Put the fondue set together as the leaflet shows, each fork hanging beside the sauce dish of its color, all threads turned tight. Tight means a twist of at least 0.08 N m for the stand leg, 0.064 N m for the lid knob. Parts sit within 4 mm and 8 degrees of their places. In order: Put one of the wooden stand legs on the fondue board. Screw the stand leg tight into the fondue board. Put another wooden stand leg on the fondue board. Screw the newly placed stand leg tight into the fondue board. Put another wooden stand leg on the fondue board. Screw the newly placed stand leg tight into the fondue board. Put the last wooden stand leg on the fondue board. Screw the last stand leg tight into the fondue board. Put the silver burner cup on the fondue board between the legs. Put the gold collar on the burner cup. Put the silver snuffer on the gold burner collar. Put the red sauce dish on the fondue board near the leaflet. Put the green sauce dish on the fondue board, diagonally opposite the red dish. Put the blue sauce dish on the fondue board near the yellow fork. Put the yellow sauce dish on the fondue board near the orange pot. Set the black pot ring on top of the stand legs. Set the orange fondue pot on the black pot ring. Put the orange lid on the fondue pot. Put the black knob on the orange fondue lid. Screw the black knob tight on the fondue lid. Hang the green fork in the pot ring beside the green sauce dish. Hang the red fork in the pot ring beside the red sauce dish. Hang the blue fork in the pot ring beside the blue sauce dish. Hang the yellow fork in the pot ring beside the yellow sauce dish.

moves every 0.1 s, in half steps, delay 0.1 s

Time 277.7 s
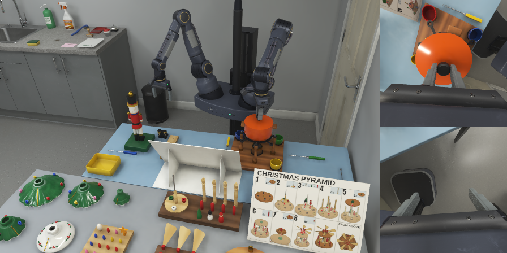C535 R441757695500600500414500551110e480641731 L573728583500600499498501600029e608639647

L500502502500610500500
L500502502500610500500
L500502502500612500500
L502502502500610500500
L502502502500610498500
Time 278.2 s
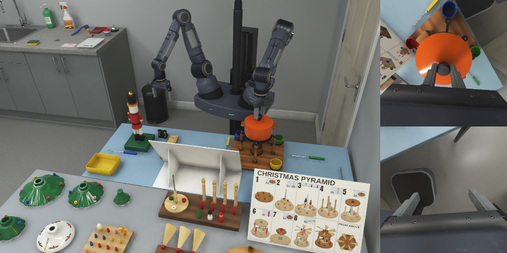C535 R441757695500600500414500551110e480641731 L573728583500600500590500543029e609640646

L502502502500610498500
L503502503500610500500
L503502503500610498500
L502502502500608498500
L502502502500610500500
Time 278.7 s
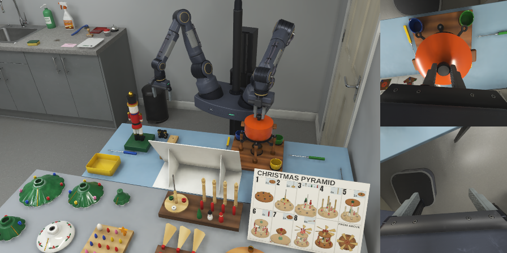C535 R441757695500600500414500551110e480641731 L573728583500600500583500444029e610640646

L500502502500612498500
L502502502500610498500
L502502502500608500500
L502502502500610500500
L502502502500612500500
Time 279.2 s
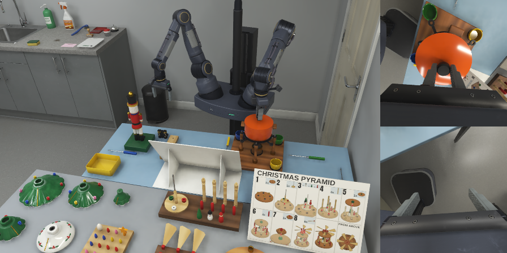C535 R441757695500600500414500551110e480641731 L573728583500600500494500400029e611640645

L502502502498610500500
L502502502498610500500
L502502502500600500510
L502502502500562500500
L502502502498522500500
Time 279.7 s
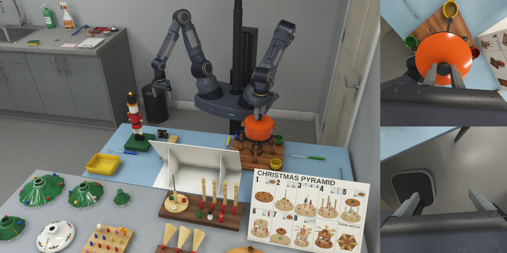C535 R441757695500600500414500551110e480641731 L573728583500600500414500449029e611641645

hold
hold
hold
L500500502500492500500
L500500502500454500500
L500498502500412500500
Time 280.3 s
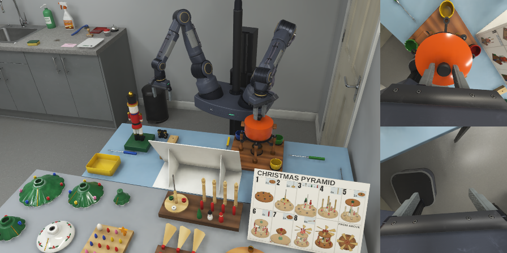C535 R441757695500600500414500551110e480641731 L573728583500600500413500451039e612641645

L500498502500392500500
L500498502500390500500e490496502
L502500502500392500500
L500500502500392500500
L502500502500390500500
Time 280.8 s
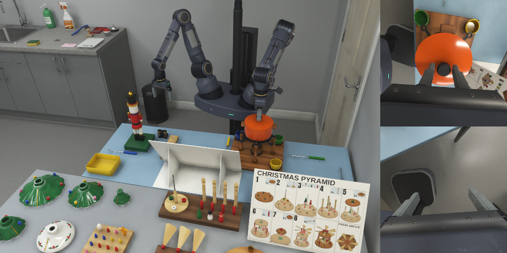C535 R441757695500600500414500551110e480641731 L573728583500600500488500401039e610640645

L502498500500388500500
L500498502498390500500
L500498502498392500500
L502498502500392502500
L500500502500392502500
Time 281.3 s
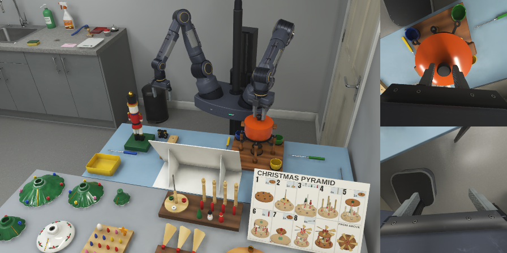C535 R441757695500600500414500551110e480641731 L573728583501600500573499432039e610640646

L500500502500390500500
L502498502500390500500
L502498502500390500500
L500498502500392500500
L500500502500388500500
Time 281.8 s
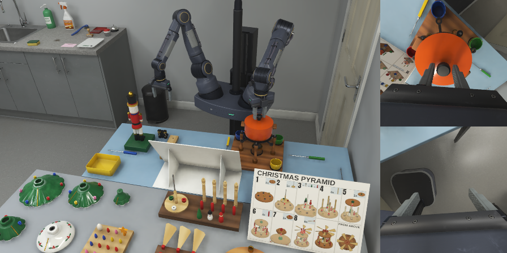C535 R441757695500600500414500551110e480641731 L573728583500600500596500528039e609640646

L502500502498392500500
L502498502498390500500
L500498502500392500500e489498505
L500500502500390500500
L500498502500392500500
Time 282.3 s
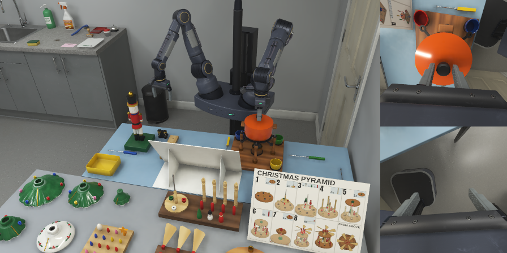C535 R441757695500600500414500551110e480641731 L573728583500600500514500599039e608639646

L502498502500388500500
L502500500498398500461
L500500500498436500500
L500498502
hold
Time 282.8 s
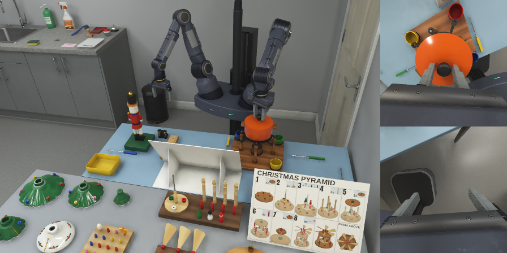C535 R441757695500600500414500551110e480641731 L573729583500600500431500573039e606639647

hold
hold
hold
hold
L502500502500546500500
L502502502500592500500
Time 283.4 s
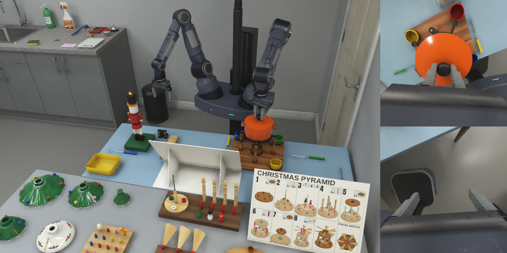C535 R441757695500600500414500551110e480641731 L573728583500600500434500575029e606639647

L502502502500608500500
L502502502500610500500
L502502502500610500500
L502502502500608500500
L502502502500612500500
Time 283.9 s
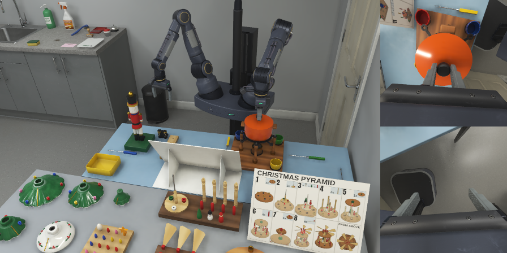C535 R441757695500600500414500551110e480641731 L573728583500600500529500596029e608640647

L502502502500612500500
L502502502500612498500
L502502502500608498500
L502502502500610500500
L502502502500608500500
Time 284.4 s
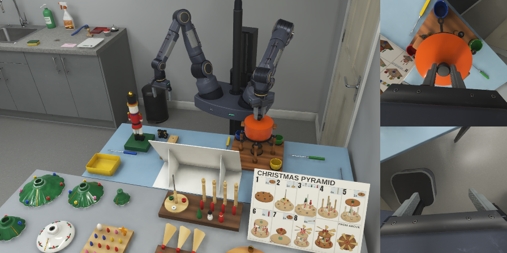C535 R441757695500600500414500551110e480641731 L573728583500600500597500523029e609640646

L502502502500608498500
L502502502500610498500
L500502502500610500500
L500502502500610498500
L500502502500610498500
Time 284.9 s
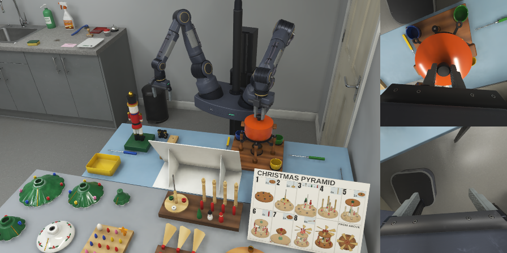C535 R441757695500600500414500551110e480641731 L573729583500600500570500428029e610640646

L502502502500610500500
L502502502500610500500
L500502502500610498500
L500502502500608500500
L500502502500610500500
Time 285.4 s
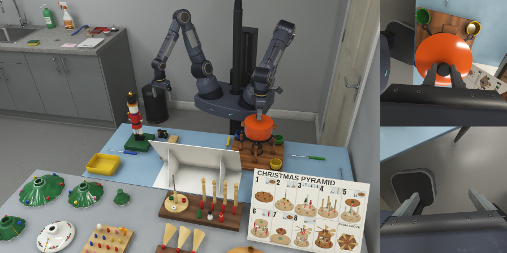C535 R441757695500600500414500551110e480641731 L573729583500600500474500403029e611641645

L500502502498612500500
L500502502500604500510
L500502502500562500500
L500502502498522500500
hold
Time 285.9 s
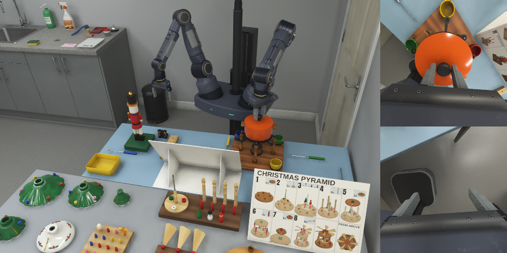C535 R441757695500600500414500551110e480641731 L573729583500600500412500452039e611641645

L502500502500492500500
L502500502500454500500
L500498502500412500500
L500498502500392500500
L500500502500392500500e493496504
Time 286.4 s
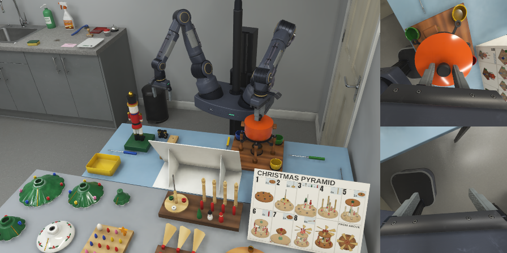C535 R441757695500600500414500551110e480641731 L573729583500600500433500425039e611641645

L502500502500390500500
L500498502500390500500
L502498502498390500500
L500498502498390500500
L500498502500388500500
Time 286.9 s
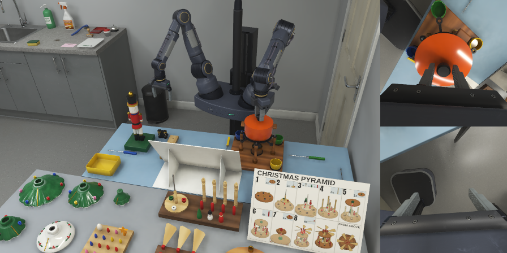C535 R441757695500600500414500551110e480641731 L573729583500600500539499408039e610640645

L502500502500390502500
L502500502500392502500
L500498502500390500500
L500498502500390500500
L500500502500390500500
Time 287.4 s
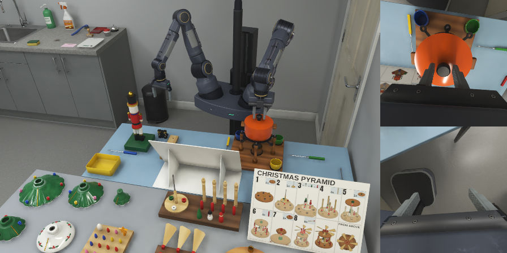C535 R441757695500600500414500551110e480641731 L573729583500600500597500477039e609640645

L502500502500388500500
L502498502500392500500
L500498502498392500500e491496504
L500500502498388500500
L500500502500388500500
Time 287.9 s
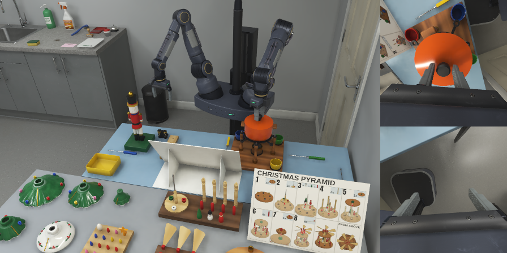C535 R441757695500600500414500551110e480641731 L573729583500600500561500579039e608640646

L502500502500390500500
L500498502500390500500
L502498502500392500500
L502498502500390500500
L502500502498398500461
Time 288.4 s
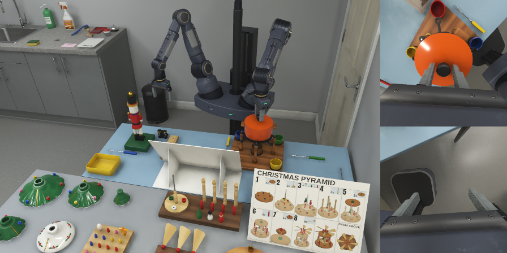C535 R441757695500600500414500551110e480641731 L573729583500600500463500593039e606639646

L500500502498438500500
L500498502500478500500
hold
hold
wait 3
L502500502500546500500
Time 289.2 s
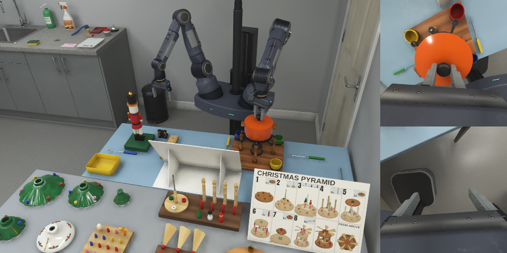C535 R441757695500600500414500551110e480641731 L573729583500600500431500572029e606639647

L502502502500592500500
L502502502500610500500
L500502502500610500500
L500502502500608500500
L500502502500610500500
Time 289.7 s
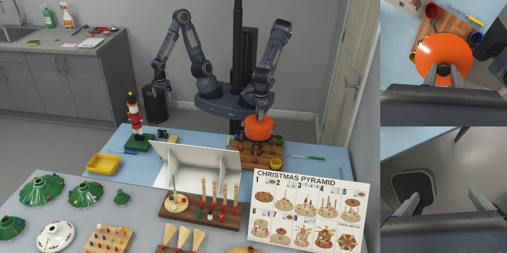C535 R441757695500600500414500551110e480641731 L573729583500600500499500600029e607639646

L502502502500612500500
L502502502500610500500
L500502502500610500500
L502502502500608500500
L502502502500610500500
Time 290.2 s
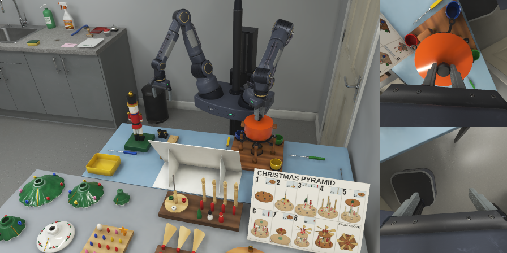C535 R441757695500600500414500551110e480641731 L573729583500600500586500552029e609640646

L502502502500608500500
L503502503500608500500
L503502503500610500500
L502502502500612498500
L502502502500608498500
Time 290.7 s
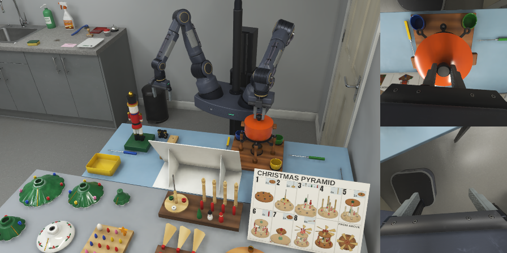C535 R441757695500600500414500551110e480641731 L573729583500600500588500452029e610640645

L502502502500610500500
L502502502500610500500
L502502502500612498500
L502502502500610500500
L502502502500610500500
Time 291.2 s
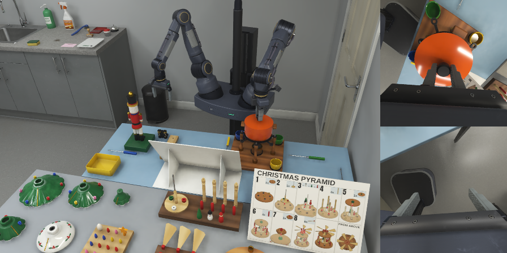C535 R441757695500600500414500551110e480641731 L573729583500600500504500400029e610640645

L502502502500608500500
L502502502500610500500
L502502502500602500510
L502502502500564500500
hold
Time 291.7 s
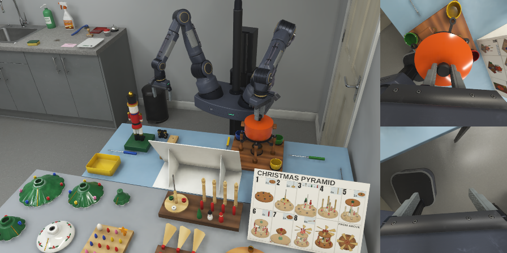C535 R441757695500600500414500551110e480641731 L573729583500600500417500444029e611641644

L500500502498504500500
L500498502498492500500
L500498502500454500500
L502500500500412500500
L500500500500394500500
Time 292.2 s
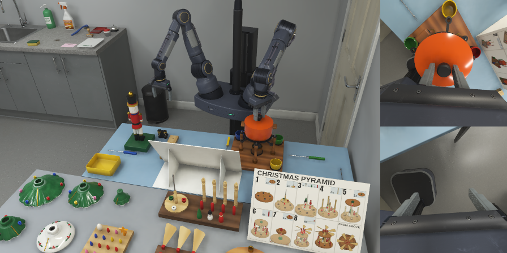C535 R441757695500600500414500551110e480641731 L573730583500600500420500440039e611641644

L500498502500392500500e491498504
L502498502500388500500
L500498502500388500500
L502500502500390500500
L502500502500390500500
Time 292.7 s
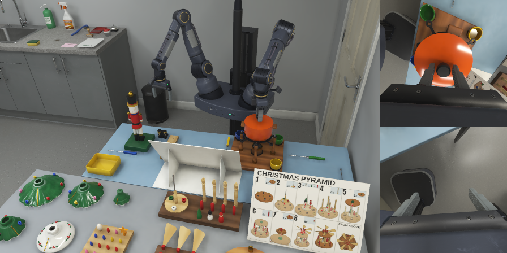C535 R441757695500600500414500551110e480641731 L573730583500600500509500400039e610640645

L502498502500390500500
L500498502500390500500
L500500502498390500500
L500500502498390500500
L500498502500390500500
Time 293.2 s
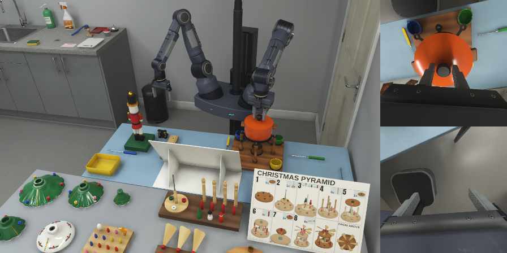C535 R441757695500600500414500551110e480641731 L573730583500600500590500457039e609640645

L502498502500392502500
L502500502500392502500
L502500502500388500500
L500498502500390500500
L500498502500392500500
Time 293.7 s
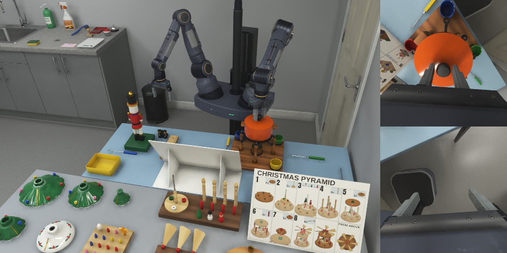C535 R441757695500600500414500551110e480641731 L573730583500600500588500548039e608640645

L500498502500392500500
L502500502500390500500e491496504
L502500502500392500500
L500498502500392500500
L500498502498392500500
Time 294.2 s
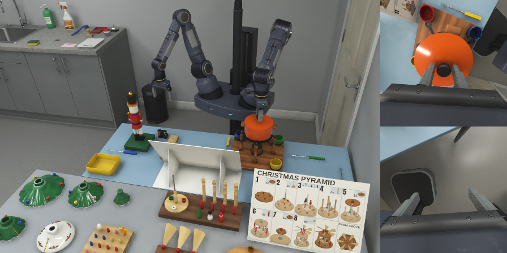C535 R441757695500600500414500551110e480641731 L573730583500600500493500600039e606639646

L500500502498396500462
L502500502500436500500
hold
hold
hold
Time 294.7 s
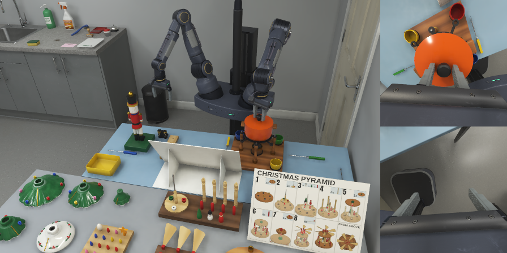C535 R441757695500600500414500551110e480641731 L573730583500600500430500572038e606639647

hold
hold
hold
L500500502500546500500
L500502502500592500500
L500502502500608500500
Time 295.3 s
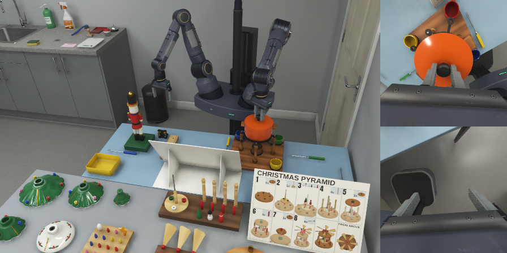C535 R441757695500600500414500551110e480641731 L573730583500600500450500587029e606639646

L502502502500610500500
L502502502500612500500
L502502502500608500500
L502502502500612500500
L502502502500610500500
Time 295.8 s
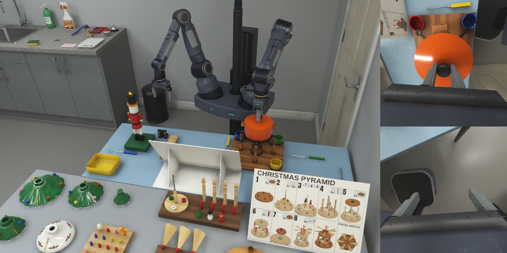C535 R441757695500600500414500551110e480641731 L573730583500600500549500587029e608639646

L502502502500610500500
L500502502500610500500
L502502502500610500500
L502502502500610500500
L502502502500614500500
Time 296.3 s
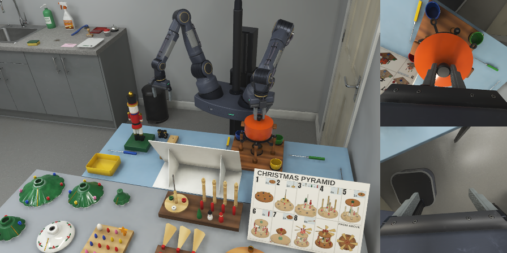C535 R441757695500600500414500551110e480641731 L573730583500600500600500502029e609640645

L502502502500612500500
L502502502500612500500
L502502502500610500500
L502502502500612500500
L502502502500612500500
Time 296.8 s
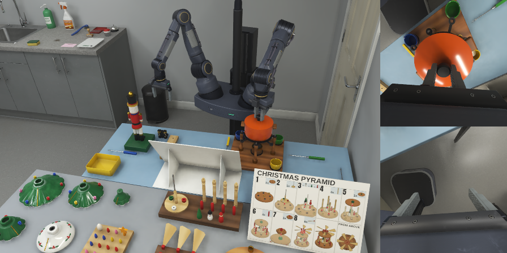C535 R441757695500600500414500551110e480641731 L573730583500600500552500414029e610640645

L502502502500612500500
L502502502500610500500
L502502502500608500500
L502502502500606500500
L502502502500594500500
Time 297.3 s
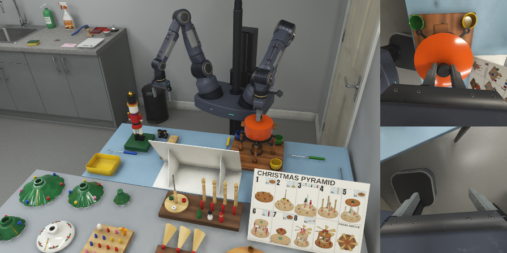C535 R441757695500600500414500551110e480641731 L573730583500600500452500412029e611640644

L502502502500576500500
L502502502500560500500
L502502502500554500500
L502502502500548500500
L502502502500542500500
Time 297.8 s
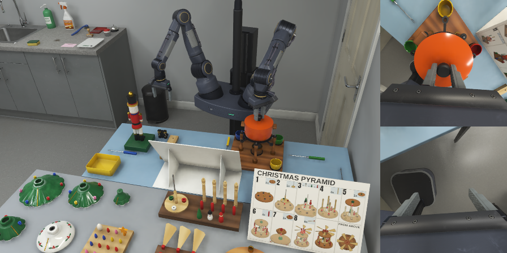C535 R441757695500600500414500551110e480641731 L573730583500600500409500459029e611641644

L502502502500538500500
L502500502500532500500
L500500502500530500500
L500500502500528500500
L500500502500524500500
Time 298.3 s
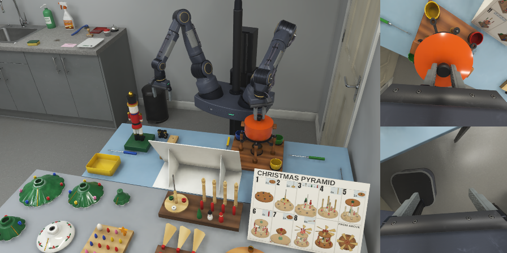C535 R441757695500600500414500551110e480641731 L573730583500600500401500490029e612641644

L502500502500522500500
L502500502500522500500
L500500502500520500500
L500500502500520500500
L500500502500520500500
